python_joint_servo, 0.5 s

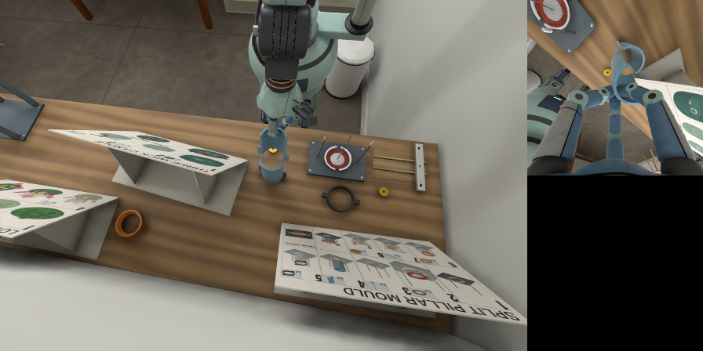R joints -2 1 126 -3 41 75, 361 6 207, 7 -3 -100, 34 -94 6, 2, tips 0 -8 146, 10 5 146, -6 3 146. Torso joints 281. Base. Camera 673 51 731, -32 -11 -94, -16 99 -6
arm.servo_j([-0.041, 0.018, 2.197, -0.060, 0.723, 1.307])
arm.gripper.move(0.002)
arm.move_thumb(0.000, -0.008, 0.146)
arm.move_index(0.010, 0.005, 0.146)
arm.move_middle(-0.006, 0.003, 0.146)
torso.move(0.281)
base.move(0.000, 0.000, 0.000)

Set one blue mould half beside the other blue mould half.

arm.servo_j([-0.036, 0.203, 2.273, -0.080, 0.462, 1.333])
arm.gripper.move(0.000)
arm.move_thumb(0.001, -0.001, 0.142)
arm.move_index(-0.004, -0.004, 0.137)
arm.move_middle(0.005, 0.000, 0.140)
